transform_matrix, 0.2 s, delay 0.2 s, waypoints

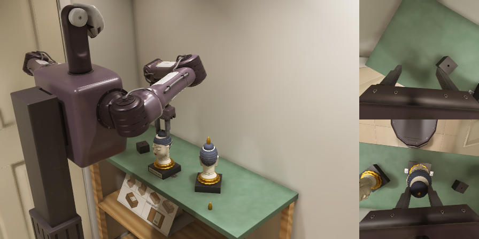R 447 107 193, 0 0 -100, -21 98 0, 40. L 429 412 113, 31 14 -94, 43 -90 0, 85. Base. Camera -513 -1117 948, 60 69 -41, 75 -66 -3
right matrix: -0.978 -0.207 0.002 0.447 -0.207 0.978 0.003 0.107 -0.002 0.002 -1.000 0.193; gripper: 0.040
left matrix: 0.850 0.426 0.310 0.429 0.401 -0.905 0.142 0.412 0.341 0.003 -0.940 0.113; gripper: 0.085
base: 0.000 0.000 0.000

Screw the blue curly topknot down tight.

right matrix: -0.967 -0.254 0.001 0.447 -0.254 0.967 0.002 0.106 -0.001 0.001 -1.000 0.194; gripper: 0.051
left matrix: 0.851 0.427 0.307 0.430 0.402 -0.904 0.143 0.412 0.339 0.002 -0.941 0.113
